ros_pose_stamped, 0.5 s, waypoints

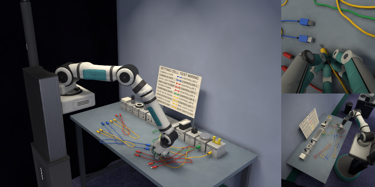R 447 -338 838, 19 59 -79, -24 -75 -61, 11, tips 0 -14 146, 14 -4 147, 9 10 146, -9 9 146, -14 -5 147. Base. Camera -523 -1367 1748, 59 73 -34, 78 -63 0
pose: {position: {x: 0.4474, y: -0.3377, z: 0.8384}, orientation: {x: -0.935, y: 0.145, z: -0.049, w: 0.321}}
gripper: {position: 0.0107}
thumb: {thumb_x: 0.0000, thumb_y: -0.0136, thumb_z: 0.1465}
index: {index_x: 0.0136, index_y: -0.0044, index_z: 0.1465}
middle: {middle_x: 0.0089, middle_y: 0.0098, middle_z: 0.1456}
ring: {ring_x: -0.0093, ring_y: 0.0094, ring_z: 0.1458}
little: {little_x: -0.0141, little_y: -0.0046, little_z: 0.1469}
base: {forward: 0.0000, left: 0.0000, turn_left: 0.000}

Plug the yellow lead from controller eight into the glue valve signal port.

pose: {position: {x: 0.4478, y: -0.3367, z: 0.8360}, orientation: {x: -0.934, y: 0.145, z: -0.050, w: 0.323}}
gripper: {position: 0.0000}
thumb: {thumb_x: 0.0000, thumb_y: -0.0063, thumb_z: 0.1437}
index: {index_x: 0.0047, index_y: -0.0013, index_z: 0.1426}
middle: {middle_x: 0.0025, middle_y: 0.0041, middle_z: 0.1428}
ring: {ring_x: -0.0022, ring_y: 0.0037, ring_z: 0.1421}
little: {little_x: -0.0043, little_y: -0.0015, little_z: 0.1425}
